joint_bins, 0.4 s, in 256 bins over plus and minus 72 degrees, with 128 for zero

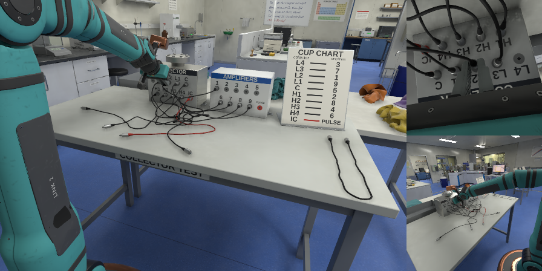R joints -10 -3 112 -25 22 30, 776 87 113, 78 -2 -62, 3 100 0, 13. Camera -182 -386 364, 86 26 -43, 30 -95 3

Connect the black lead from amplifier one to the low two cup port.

129 131 126 128 127 128 0
